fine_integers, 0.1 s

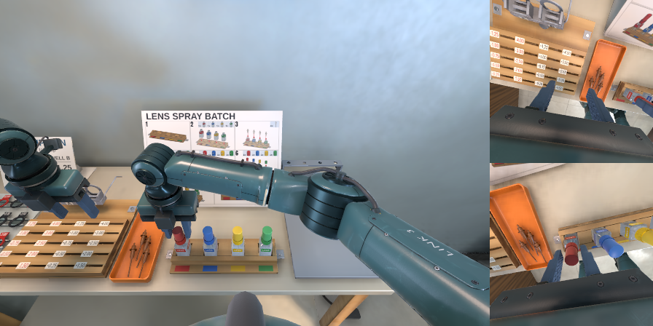R 401 158 905, -1 0 -100, 1 -100 0, 34. L 415 377 963, 10 1 -99, 2 -100 -1, 60. Base. Head 0 40. Camera 114 0 1362, 76 0 -64, 0 -100 0
40143,15793,90495,-31395,-195,224,3387,41527,37746,96298,-31311,-285,-1647,6033,0,0,0,11,7001

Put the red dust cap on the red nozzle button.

40145,15793,90994,-31386,-189,224,3387,41519,37735,96311,-31309,-285,-1650,6033,-20,-24,1,-7,6998
